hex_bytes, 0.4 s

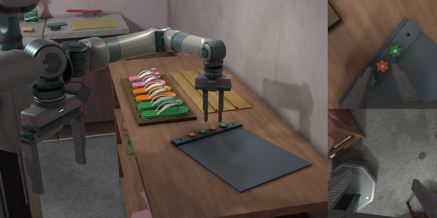R -242 503 866, 0 100 0, -49 0 -87, 128. L 164 685 1552, 0 100 0, 98 0 -21, 41. Base. Camera 753, -1 38 92, 100 3 0

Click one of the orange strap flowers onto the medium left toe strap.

8008008008008008000007F380A90680480081BAE8800800800
